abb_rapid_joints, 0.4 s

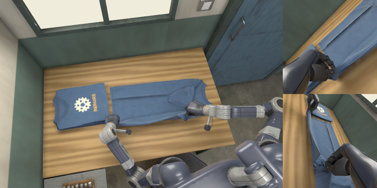R joints 39 78 -89 122 56 -63 38, 387 -4 157, 5 5 -100, 65 76 7, 0, tips 14 40 126, 21 52 126, 3 53 125, -13 47 122, -28 49 109. L joints 80 32 -42 100 47 -92 -32, 420 432 85, 0 0 -100, -98 18 0, 0, tips 17 -46 124, 26 -56 125, 4 -51 125, -12 -50 122, -28 -51 109. Torso joints 519. Base. Camera 83 357 1314, 38 -8 -92, -18 -98 2
T_ROB_R: MoveAbsJ [38.7,77.9,-89.4,122.3,56.0,-63.1,37.7], vmax, fine, tool0;
T_ROB_R: g_MoveTo 0.0;
T_ROB_R: Set_thumb [13.7,40.1,125.5];
T_ROB_R: Set_index [21.2,52.3,126.3];
T_ROB_R: Set_middle [3.5,52.5,125.5];
T_ROB_R: Set_ring [-12.9,47.4,121.6];
T_ROB_R: Set_little [-28.1,49.0,108.8];
T_ROB_L: MoveAbsJ [80.0,32.1,-41.8,100.0,47.2,-92.2,-32.2], vmax, fine, tool0;
T_ROB_L: g_MoveTo 0.0;
T_ROB_L: Set_thumb [17.3,-45.6,123.9];
T_ROB_L: Set_index [25.7,-55.9,124.6];
T_ROB_L: Set_middle [3.7,-51.5,124.9];
T_ROB_L: Set_ring [-12.5,-49.8,121.8];
T_ROB_L: Set_little [-28.0,-51.2,109.4];
Set_torso [519.0];
Set_base [0.0,0.0,0.0];

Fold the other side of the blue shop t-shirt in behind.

T_ROB_R: MoveAbsJ [37.6,78.2,-89.4,114.9,58.1,-60.1,33.6], vmax, fine, tool0;
T_ROB_R: g_MoveTo 0.1;
T_ROB_R: Set_thumb [19.8,81.6,103.2];
T_ROB_R: Set_index [18.8,28.7,115.1];
T_ROB_R: Set_middle [4.7,41.5,119.8];
T_ROB_R: Set_ring [-12.9,47.3,121.6];
T_ROB_R: Set_little [-28.0,48.8,108.7];
T_ROB_L: MoveAbsJ [76.5,34.5,-41.8,96.2,47.8,-90.2,-31.8], vmax, fine, tool0;
T_ROB_L: g_MoveTo 0.4;
T_ROB_L: Set_thumb [20.5,-80.3,103.2];
T_ROB_L: Set_index [20.3,-38.8,117.0];
T_ROB_L: Set_middle [4.8,-41.1,119.5];
T_ROB_L: Set_ring [-12.5,-49.9,121.8];
T_ROB_L: Set_little [-28.0,-50.4,109.5];
